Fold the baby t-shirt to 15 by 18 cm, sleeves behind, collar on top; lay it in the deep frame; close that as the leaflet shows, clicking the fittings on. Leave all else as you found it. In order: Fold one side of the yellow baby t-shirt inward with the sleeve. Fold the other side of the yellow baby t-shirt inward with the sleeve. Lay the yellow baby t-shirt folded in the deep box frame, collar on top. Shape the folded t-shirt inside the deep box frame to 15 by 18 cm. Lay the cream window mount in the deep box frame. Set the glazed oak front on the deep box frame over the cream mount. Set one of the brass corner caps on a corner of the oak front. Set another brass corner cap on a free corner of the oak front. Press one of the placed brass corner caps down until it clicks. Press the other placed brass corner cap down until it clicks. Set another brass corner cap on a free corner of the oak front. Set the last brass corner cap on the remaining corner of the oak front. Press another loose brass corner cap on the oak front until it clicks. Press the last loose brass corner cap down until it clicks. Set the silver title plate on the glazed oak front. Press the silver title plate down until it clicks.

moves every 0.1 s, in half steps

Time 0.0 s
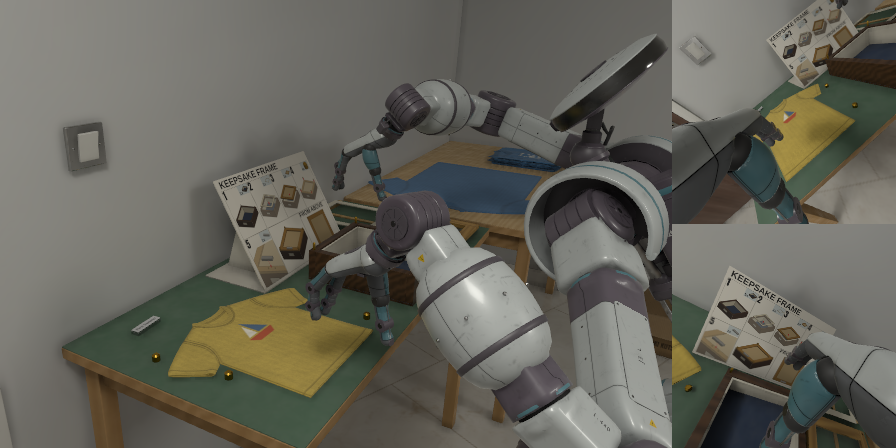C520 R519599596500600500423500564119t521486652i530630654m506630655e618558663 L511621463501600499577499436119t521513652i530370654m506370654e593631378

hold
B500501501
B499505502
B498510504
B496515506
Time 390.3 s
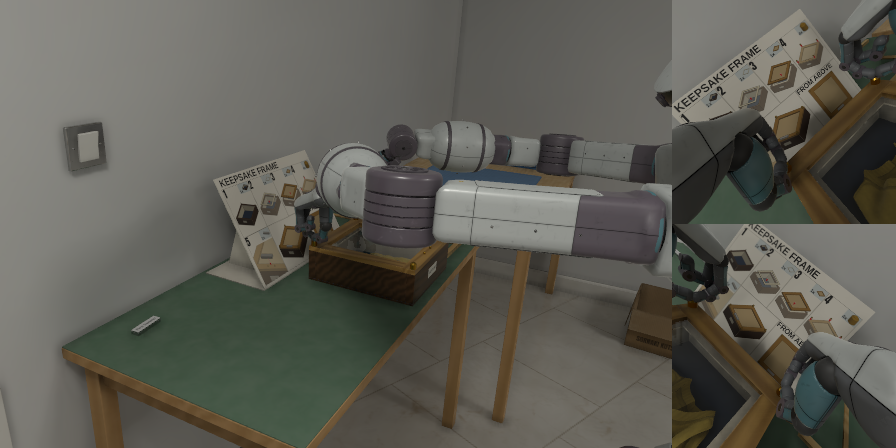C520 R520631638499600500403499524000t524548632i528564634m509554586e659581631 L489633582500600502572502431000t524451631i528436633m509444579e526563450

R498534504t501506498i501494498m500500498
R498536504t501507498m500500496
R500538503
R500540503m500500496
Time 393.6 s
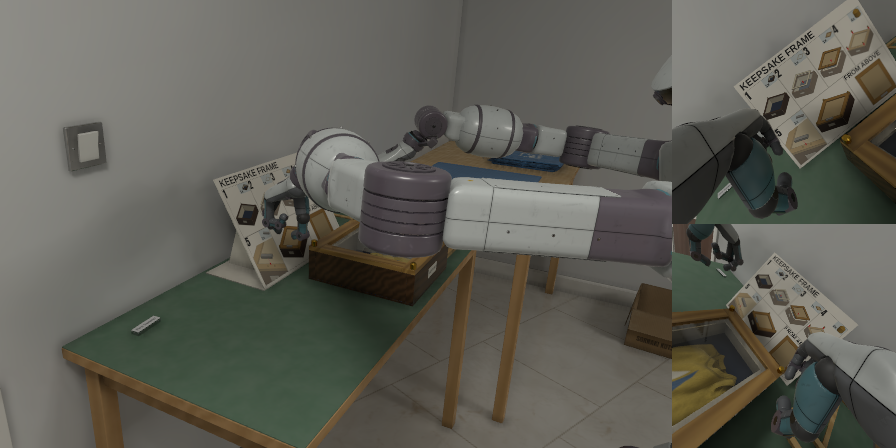C520 R542617636500600500400500506017t524532634i526584636m509554593e681576637 L473620553500600500580500440019t524469634i526414636m509446593e524556425

R555500491499486498500 L446502420499492498500
R553504492499488498500e549496507 L443508423499492498500
R549502493500488500500e548492505 L439512428500492500500
R547504491497488500500 L437516427500490500500
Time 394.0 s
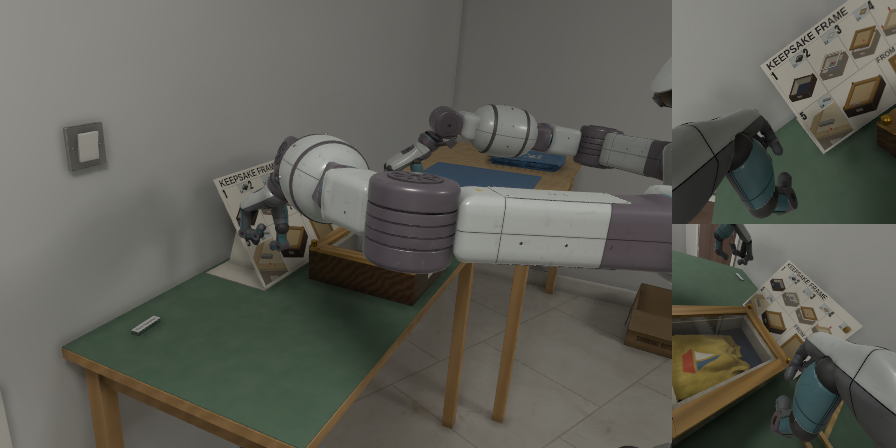C520 R552617634500600501400500496016t524532634i526583636m509554593e691576638 L462621537500600500583500444019t524469634i526414636m509446593e525557415

R549504490497490500500 L435520428498490501500e504506468
R549504490499490498500 L434524434498492501500e503510476
R549504490499490498500 L432526435500492500500e502512479
R551506489499488498500 L433526440500492500500e501518484
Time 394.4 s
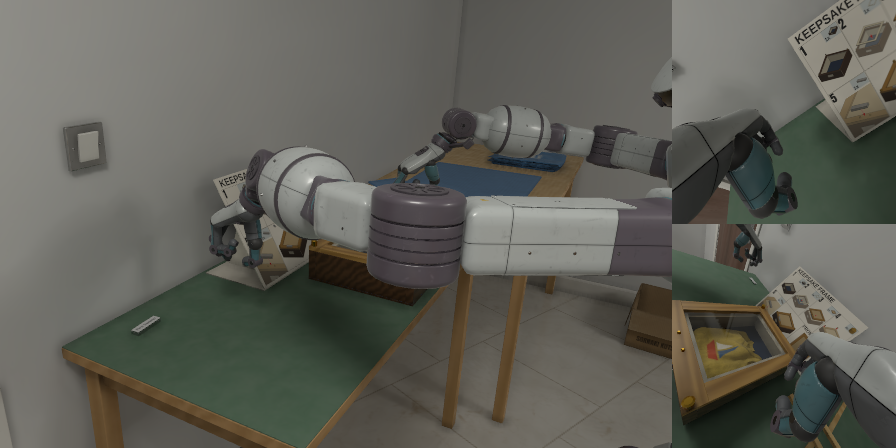C520 R561617632500600500401500490016t525532634i526583636m509554593e700576639 L450624525500600500586500449019t524469634i526414636m509446593e526559409

R554508486500490500500 L430528442500490500500e501512492
R557508484500490500500 L429532447501490502500
R560508485499490498500 L428536453501490502500
R562512483499490498500 L426542457498490501500
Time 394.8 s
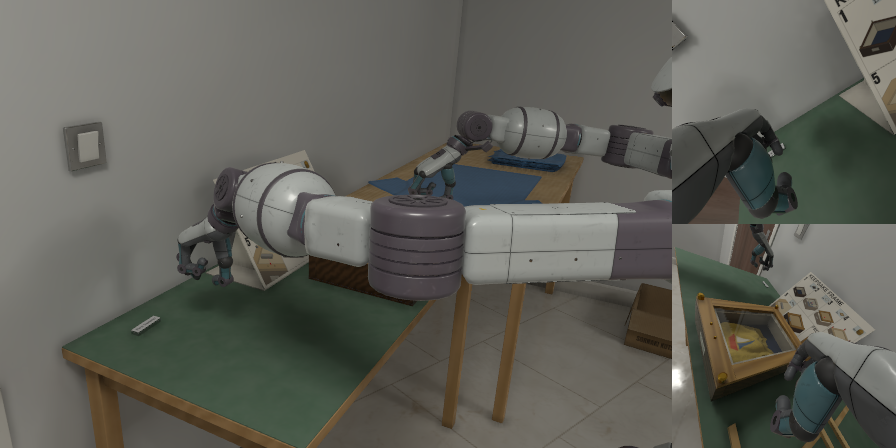C520 R574619629500600501402500482016t525532634i526583636m509554593e712575638 L434631512501600500590500456019t524469634i526415636m509446593e526563409

R559512483497490500500 L427540463498490501500
R539508490 L452528477
L481512491
hold
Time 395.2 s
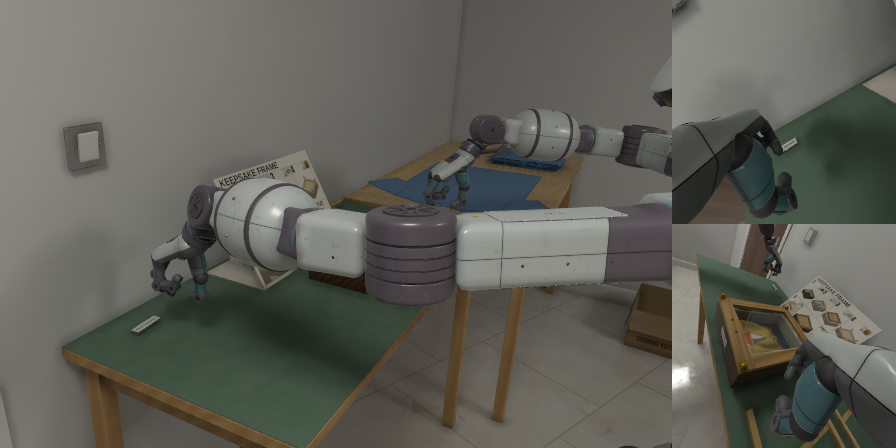C520 R582621627500600500403500477016t525532634i526583636m509554593e720575637 L424637507501600500591499459019t524469634i526414636m509446593e525567413

hold
hold
B504500500
B515501500
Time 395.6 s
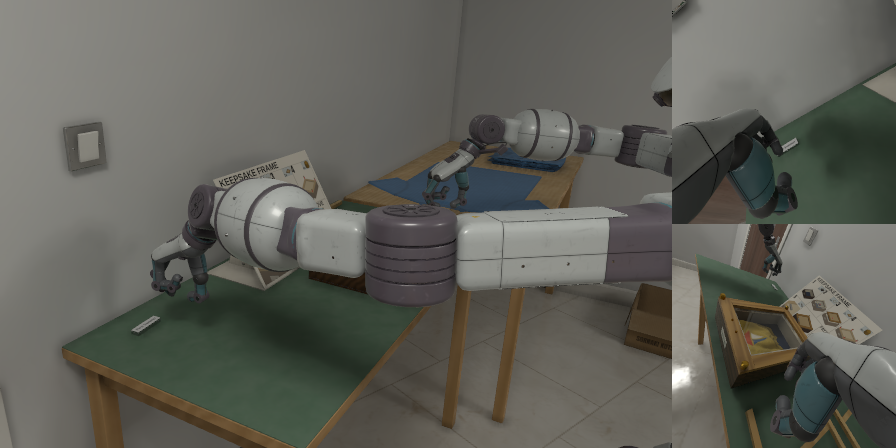C520 R582620627500600500403500477016t525532634i526583636m509554593e719575637 L424637507500600500591500460019t524469634i526415636m509446593e525567413

B528501500
B532502500
B524501500
hold
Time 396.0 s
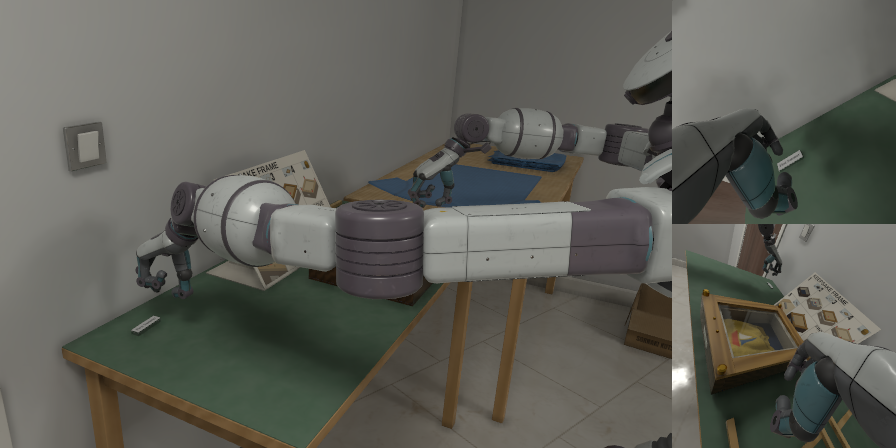C520 R571622633500600499403500477016t525532634i526583636m509554593e709575642 L413639513501600499591499459019t524469634i526414636m509446593e515567418

hold
hold
hold
hold
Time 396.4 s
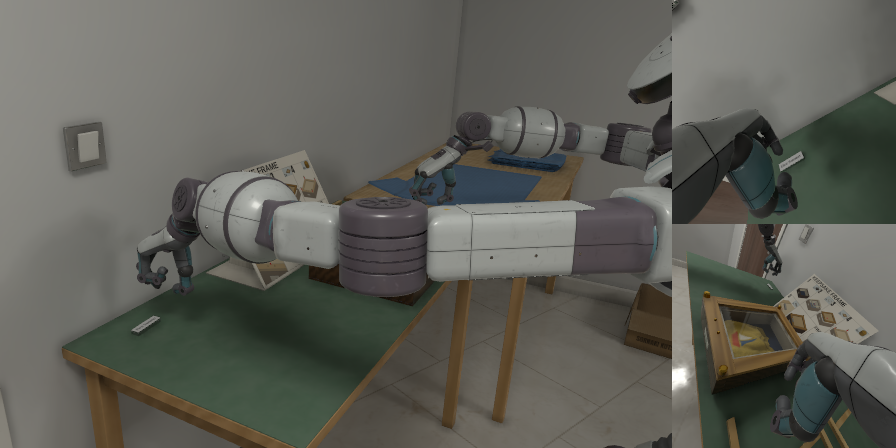C520 R573620632499600500403499477016t525532634i526583636m509554593e710575643 L415635512500600500591500460019t524469634i526415636m509446593e516567418

hold
hold
hold
hold
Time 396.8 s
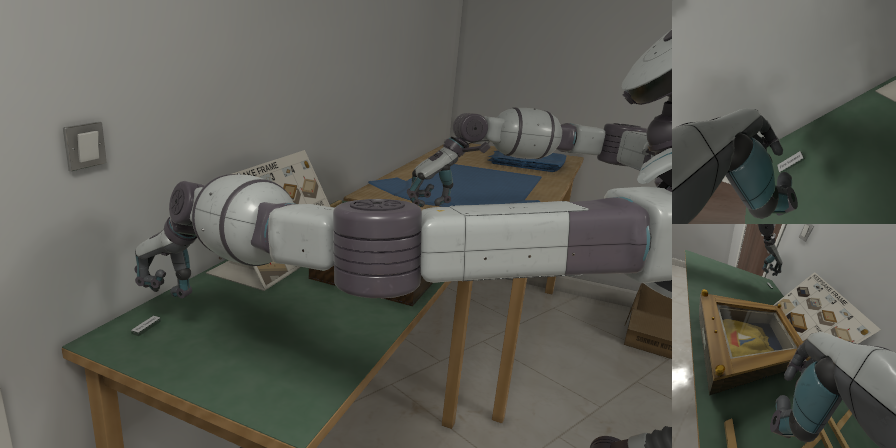C520 R572620632500600500403500477016t525532634i526583636m509554593e709575643 L414637512500600500591500459019t524469634i526415636m509446593e515567418

hold
hold
L494506502
L493504500
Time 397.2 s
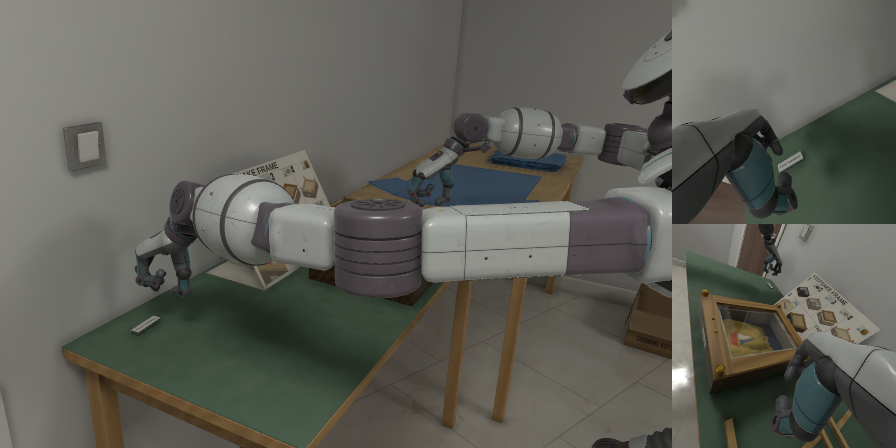C520 R572621632500600500403500477016t525532634i526583636m509554593e709575643 L414637512500600500591500460019t524469634i526415636m509446593e515567418

L491506501
L491506501
L491508501
L488508501
